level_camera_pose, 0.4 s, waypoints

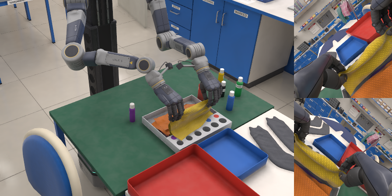R 119 834 1065, 16 98 -13, 68 -21 -70, 0, tips 16 44 122, 21 59 125, 5 58 124, -13 55 122, -28 57 109. L 269 853 1175, 8 98 -19, -46 21 86, 0, tips 15 -42 122, 21 -55 125, 4 -54 124, -12 -50 121, -27 -52 109. Base. Camera 958, 0 57 82, 100 0 0
R530709516516598487568479430000t500500500i500500500m500500500r500500500l500500500 L567713544508598481454521586000t500500500i500500500m500500500r500500500l500500500 B500500500

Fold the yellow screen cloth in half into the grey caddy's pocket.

R526714522515598488568480430000t501505498i500494498m499499500r500501500l500501500 L563718550507598481454521586000t501492497i500505498m500501499r500499500l499499500
